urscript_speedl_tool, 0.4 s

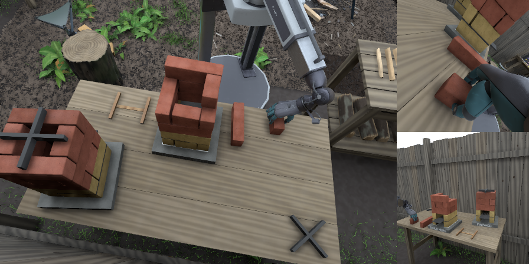R 405 943 521, -1 100 0, -100 -1 7, 45, tips 15 17 122, 20 76 123, 4 76 123, -13 76 119, -28 96 101. Base. Camera 990, 4 90 44, 100 -4 0

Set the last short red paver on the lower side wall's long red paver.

speedl(in_tool([0.002, 0.000, -0.035, 0.00, 0.00, 0.00]), a=5)
rq_move(173)
set_thumb([0.000, 0.000, 0.000])
set_index([0.000, 0.000, 0.000])
set_middle([0.000, 0.000, 0.000])
set_ring([0.000, 0.000, 0.000])
set_little([0.000, 0.000, 0.000])
set_base([0.000, 0.000, 0.000])
